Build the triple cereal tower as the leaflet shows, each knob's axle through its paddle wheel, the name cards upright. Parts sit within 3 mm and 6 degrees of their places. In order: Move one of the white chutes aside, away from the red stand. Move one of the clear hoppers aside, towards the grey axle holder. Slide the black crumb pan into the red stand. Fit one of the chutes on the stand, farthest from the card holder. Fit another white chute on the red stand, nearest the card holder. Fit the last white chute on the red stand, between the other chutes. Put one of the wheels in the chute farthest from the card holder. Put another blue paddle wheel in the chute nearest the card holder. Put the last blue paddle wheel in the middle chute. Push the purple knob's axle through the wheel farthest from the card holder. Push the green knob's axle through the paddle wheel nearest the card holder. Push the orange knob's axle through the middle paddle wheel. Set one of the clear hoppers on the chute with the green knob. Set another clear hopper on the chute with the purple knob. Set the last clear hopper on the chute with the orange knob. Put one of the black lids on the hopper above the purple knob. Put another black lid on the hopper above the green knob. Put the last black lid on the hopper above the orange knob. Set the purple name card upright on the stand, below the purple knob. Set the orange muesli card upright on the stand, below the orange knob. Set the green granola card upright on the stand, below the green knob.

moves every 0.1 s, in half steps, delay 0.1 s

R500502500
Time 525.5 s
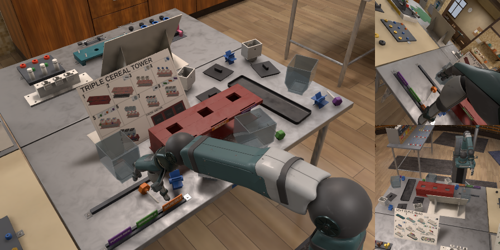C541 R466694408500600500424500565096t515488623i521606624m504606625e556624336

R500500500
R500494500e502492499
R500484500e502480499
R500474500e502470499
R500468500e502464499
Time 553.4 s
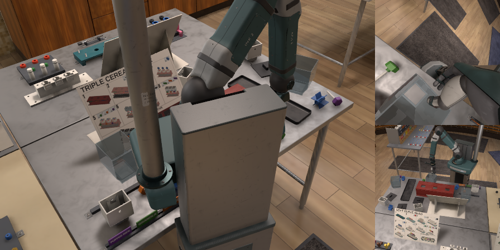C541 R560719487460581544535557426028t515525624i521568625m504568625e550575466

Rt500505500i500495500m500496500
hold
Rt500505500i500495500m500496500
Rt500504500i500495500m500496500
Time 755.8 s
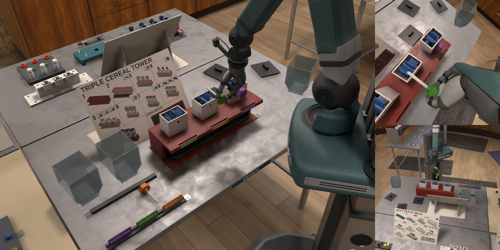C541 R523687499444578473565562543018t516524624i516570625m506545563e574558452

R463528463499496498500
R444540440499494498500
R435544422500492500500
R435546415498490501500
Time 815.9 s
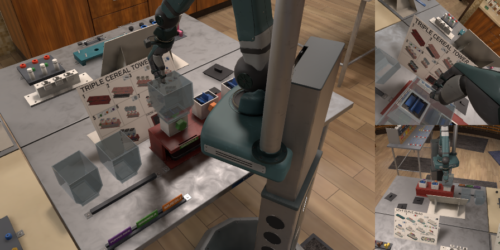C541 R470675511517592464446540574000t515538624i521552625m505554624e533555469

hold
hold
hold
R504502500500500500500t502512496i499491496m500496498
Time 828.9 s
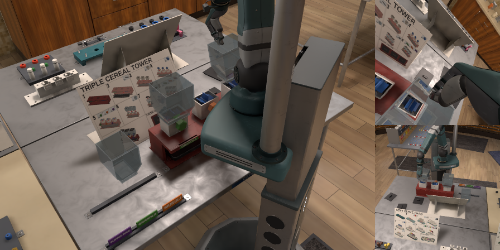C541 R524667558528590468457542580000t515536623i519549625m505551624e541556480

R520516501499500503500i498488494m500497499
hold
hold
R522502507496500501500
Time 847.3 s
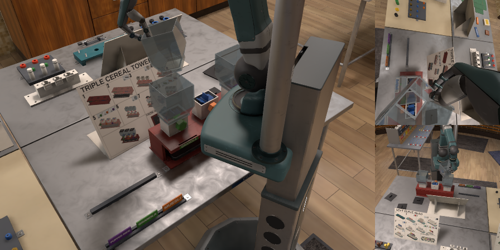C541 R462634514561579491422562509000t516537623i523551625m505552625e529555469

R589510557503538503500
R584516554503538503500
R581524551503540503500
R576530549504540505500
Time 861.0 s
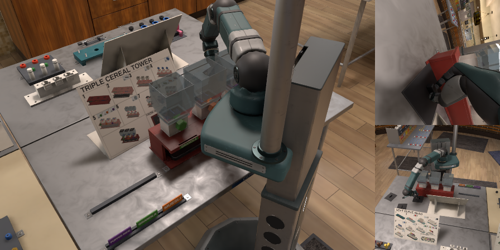C541 R519734579465588469567500426002t515535624i516559625m506544568e530631544

Rm500500497
hold
Rm500501498
hold
R508480497
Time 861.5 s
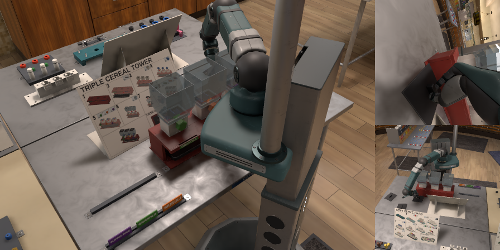C541 R519733579465588468567500426002t515535624i516559625m507544564e530630544

R507446495501498502500
R508408493
R509384490501498504500
R510370492501496504500
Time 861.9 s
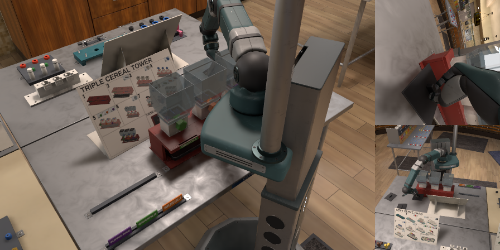C541 R519724579465588469568501426002t515535624i516559625m507545563e530621542

R508366493501496504500
R508366493
R508366493499496503500
R512366491500496504500
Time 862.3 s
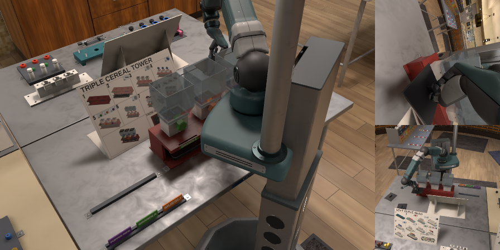C541 R519697578463588470569504428002t515535624i516559625m507545563e532600535

R514368486500496504500
R521374477
R531382463497500503500
R546402445495502504500
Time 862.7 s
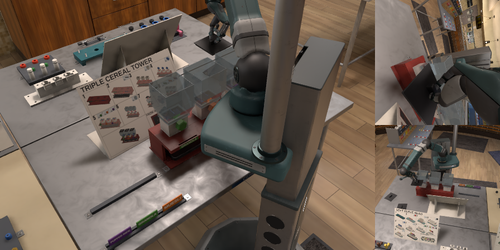C541 R520669575462587469570506429002t515535624i516559625m507545563e534585525

R563430423491504505500
R570456417491508503500t502512497m500500499
R552480445
R526496478496502500500
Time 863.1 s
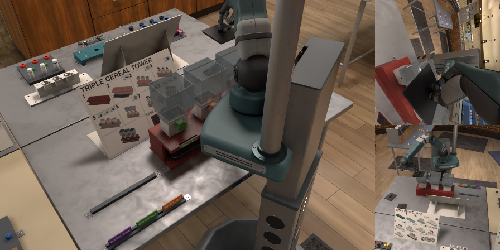C541 R528653561458585468567505426002t515535624i516559625m507545563e540571512

R512504498
hold
hold
hold
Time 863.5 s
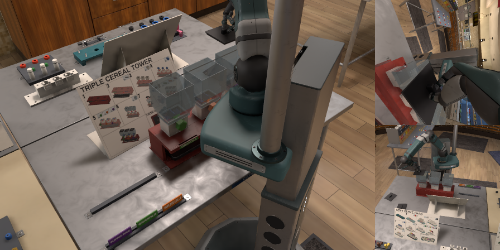C541 R530653559457584466566504425002t515535624i516559625m507545563e541570511

R529510481496502501500
R543518461492504503500
R555522448492506503500
R553522446492506503500
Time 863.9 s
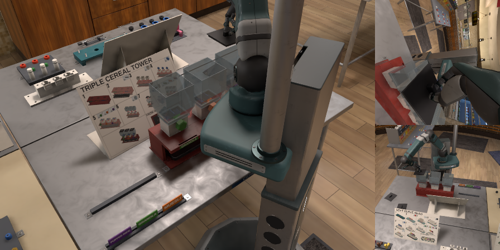C541 R532654555456583465565503424002t515535624i516559625m507545563e542569510

R547522453496506501500
R538522465498506501500
R530514478
hold
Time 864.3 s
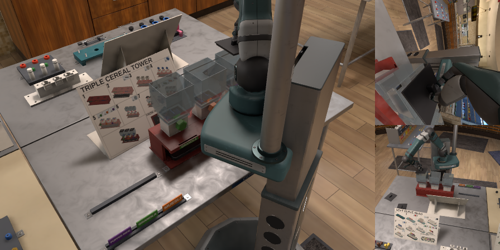C541 R539658546452581465561502421002t515535624i516559625m507545563e545567506

hold
hold
hold
hold
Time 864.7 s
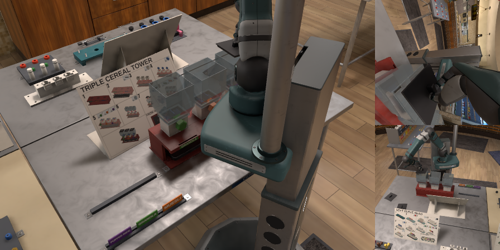C541 R539659545452581465561501420002t515535624i516559625m507545563e546567506

R512508498501500497500
R508514497504500494500
R509516497
R514514497
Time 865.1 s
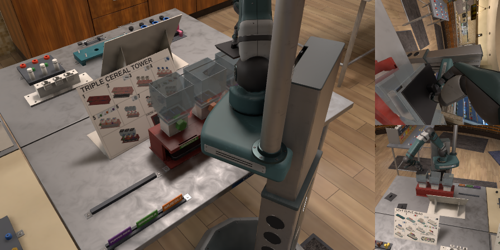C541 R538661545454582466560501420002t515535624i516559625m507545563e545567506

R520512497
hold
R523504498501500502500
R522504496
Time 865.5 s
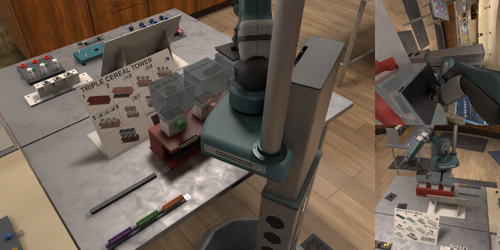C541 R538663545454582466560501420002t515535624i516559625m507545563e545567506

R520510497
R516514498
R512516498
R511516496499498498500
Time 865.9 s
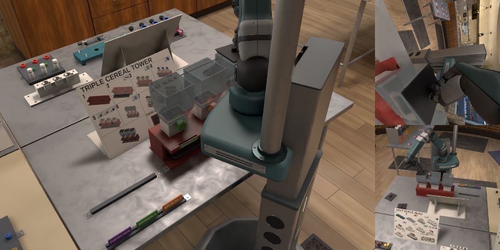C541 R539665544454582467560502420002t515535624i516559625m507545563e545568507

hold
hold
hold
R516502498t502509497i501491497
Rt500503499i500497499
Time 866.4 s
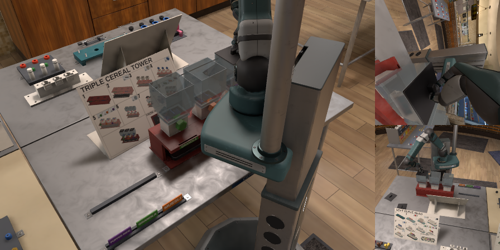C541 R538666544454582466561501421002t516535624i516558625m507545563e545568508

Rt500499500i500501500
Rt500497500i500503500
Rt500495500i500505500
Rt499494500i499507500m500499505
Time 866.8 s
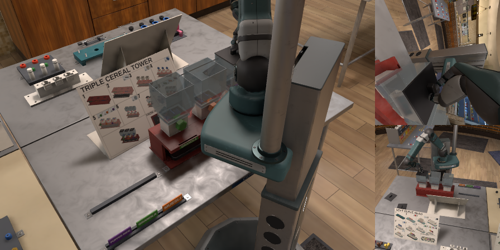C541 R538666544454582466561501421006t516532624i516561625m507545563e545568508

Ri499505500m500499504
Ri499502500m500499507
R518500498
R518488498m500501504
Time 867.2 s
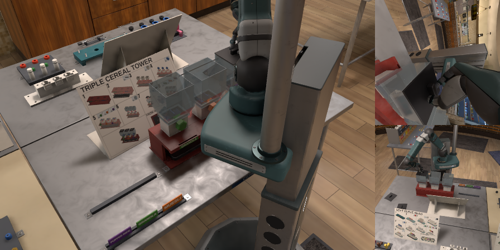C541 R538666544454582466561501421013t515527624i515567625m507543569e545568508

R518474498m500501503
R518464498
R518460498t500501500m500500502
R519458499
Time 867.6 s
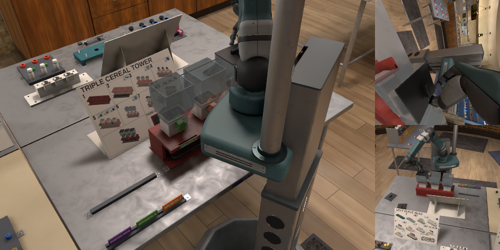C541 R538661544454582466561501421014t515527624i515566625m507544572e545567506

R519460499m499500502
R518474498500500500500
Rm500499501
hold
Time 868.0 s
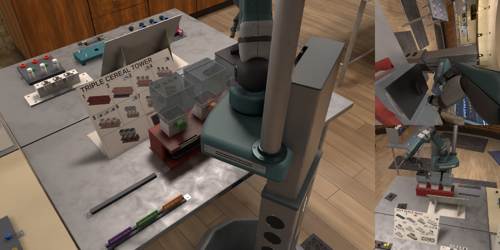C541 R538654544454582467561502420013t515528624i515566625m506544574e545565502

hold
R514502516507494506500t500497500i500503500
R511502536516486513500
R506506557523476521500
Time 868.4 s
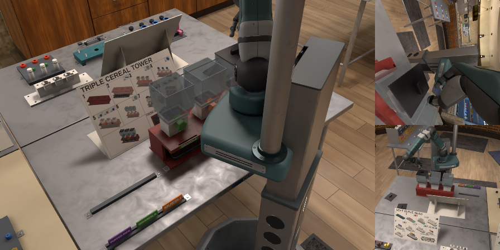C541 R537654547453582468563505422014t515526624i515568625m507543574e545565502

R504510573529470526500
R501518583534464528500
R500526587538460527500
R499538585539458526500
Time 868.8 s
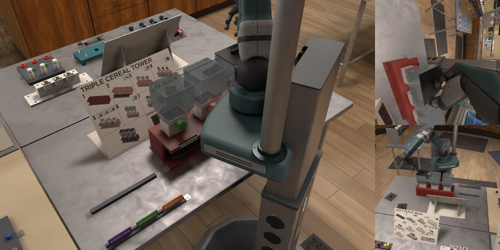C541 R535656562445579472575532442017t515525624i515569625m507543574e544567506

R498546582541456523500
R497554578540454522500
R495558574540454517500
R494564570540452515500
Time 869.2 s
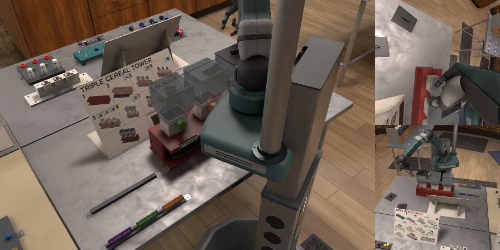C541 R533665579441576474580556479017t515525624i515569625m507543574e545570511

R493568569541452513500
R493570567540450509500
R494570566541450506500
R496568565540450504500
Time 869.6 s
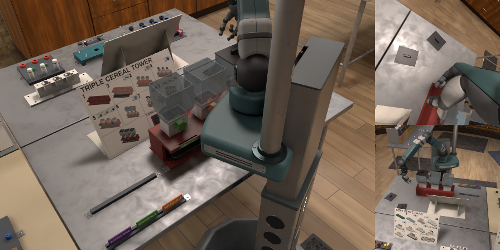C541 R532679594444579474576561522017t515525624i515569625m507543574e544575517

R498568565540450500500
R499568566542450497500
R503570565541450496500
R505570564540450492500
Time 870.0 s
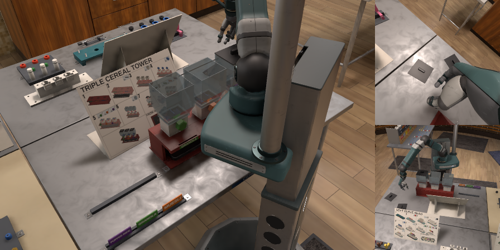C541 R531692608455586478561548562017t515525624i515569625m507543574e544581523

R506570564540450487500
R506570564539452485500
R507570559539454484500
R509572554536460482500
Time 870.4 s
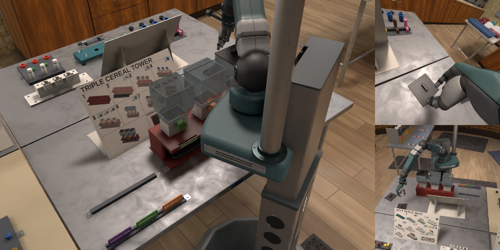C541 R530706622471595488539523589017t515525624i515569625m507543574e542591531

R512572545531466485500
R513572529522478490500
R516568513513488495500
R518544502
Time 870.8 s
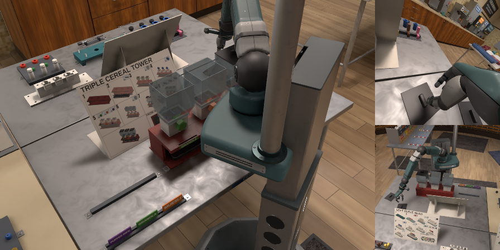C541 R529721630482598500521503598017t515525624i515569625m507543574e541603537

R519518499
R518502498
hold
R516504498
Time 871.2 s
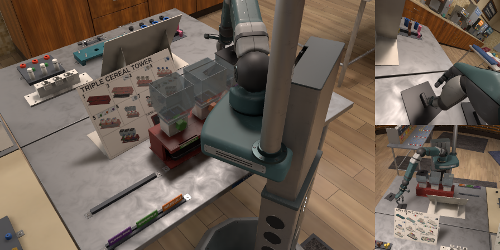C541 R529725630483598502520502598017t515525624i515569625m507543574e541607539

R516526498
R516548498
R516562498
R516558498
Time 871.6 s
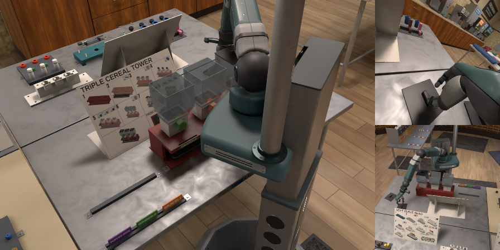C541 R529731630483598502520502598017t515525624i515569625m507543574e541611541

R518546498
R518534498
R516528498
R516524498
